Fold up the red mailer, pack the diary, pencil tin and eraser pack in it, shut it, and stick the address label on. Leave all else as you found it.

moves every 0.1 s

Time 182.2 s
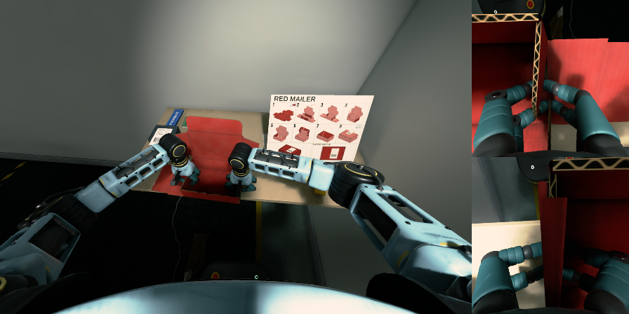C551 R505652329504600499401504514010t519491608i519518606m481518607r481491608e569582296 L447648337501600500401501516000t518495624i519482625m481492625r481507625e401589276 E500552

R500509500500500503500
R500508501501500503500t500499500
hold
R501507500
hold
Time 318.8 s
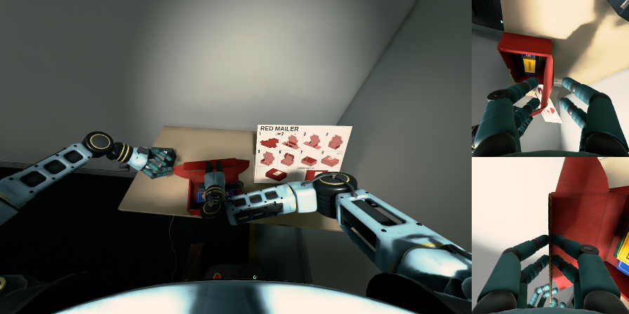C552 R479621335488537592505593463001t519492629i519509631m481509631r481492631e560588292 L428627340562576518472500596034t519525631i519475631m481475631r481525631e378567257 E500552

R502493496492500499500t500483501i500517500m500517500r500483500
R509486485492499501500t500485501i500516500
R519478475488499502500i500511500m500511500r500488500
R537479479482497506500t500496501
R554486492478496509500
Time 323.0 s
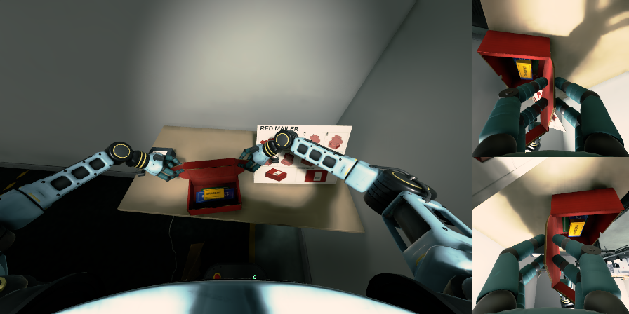C552 R507638350435576506496505400006t519488631i519510631m481510631r481488631e590581288 L437638342562576521473495596007t519512631i519489631m481489631r481511631e381572260 E500552

Rt500505500i500495500m500495500r500504500 Li500505500m500505500r500495500
Rt500499500i500495500m500495500r500504501 Li500505500m500505500r500495500
Ri500496500m500500499r500504501 Li500505500m500500499r500499500
Rm500501499r500504500 Lt500489496i500513494m500514493r500486493
Rt500507498i500493497m500491497r500507497 Lt500480489i500525483m500528482r500472482
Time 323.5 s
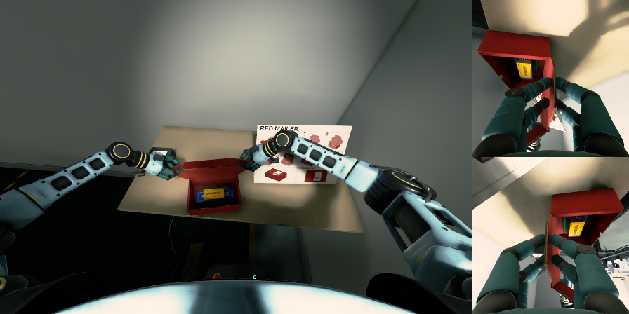C552 R507638350435576506496505400001t519488631i519506632m481509631r481492632e590581288 L437638342562576521473496596000t519510631i519496630m481493631r481507631e381572260 E500552

Rt500517493i500478487m500476488r500521488 Lt500474484i500532473m500536473r500464472
Rt500524486i500467475m500465476r500533476 Lt500476485r500465473
Rt500525485i500464471m500463472r500536472 Lt500477487
Li500531475
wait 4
R501500497500506500500 L501499496501494501500
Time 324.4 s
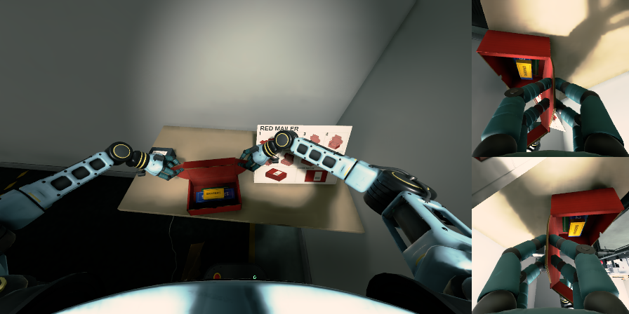C552 R507638350435576506496505400000t519491630i519504631m481506631r481493631e589581288 L437638342562576521473496596000t519509630i519496629m481494630r481506630e381572260 E500552

R501500492500516500500 L503500491501484500500
R500500488500526501500 L504500487501474500500
R499500485501531502500 L506500485501469499500
R497500485501534503500 L507501485501466499500
R495500486501534503500 L509501486501466498500
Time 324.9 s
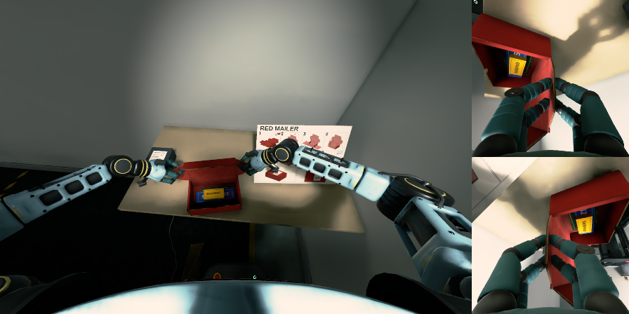C552 R506638347440576526466505406000t519491630i519504631m481506631r481494631e596581284 L438638339552576540445494583000t519509630i519497629m481494630r481506630e377568254 E500552

R494500486501534503500 L510501487501466497500
R493500487501535504500 L512501487502466497500
R491500488502535504500 L513501489503466497500
R490500489502536504500 L514501490503465497500
R490500491503536504500 L514501492504465497500
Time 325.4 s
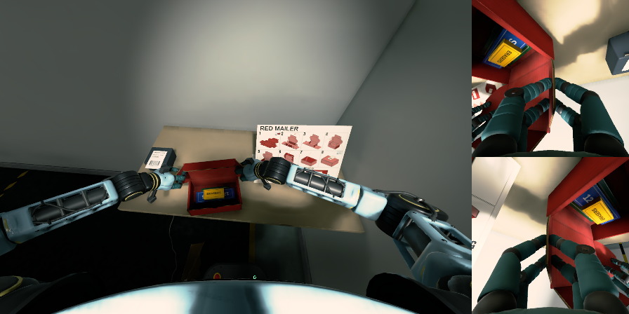C552 R504639343456573552428504431000t519491630i519504631m481506631r481493631e595590277 L441638335530573561413495550000t519509630i519497629m481494630r481506630e376570250 E500552

R489500492503536504500r500534474e469532489 L514501494504464496500
R488500492503536505500 L515501495504464496500
R488500492503535505500 L515501496504464496500
R487500492504535505500 L515501496504465496500
R487500493504535505500 L515501497505465496500
